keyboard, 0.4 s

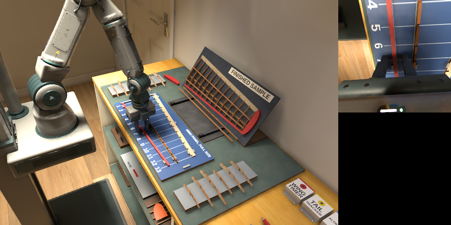R -102 764 859, 1 100 0, 86 -1 50, 32. Base. Camera 801, 1 62 79, 100 -2 0

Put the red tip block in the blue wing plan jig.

> a1 r25 w5 z11
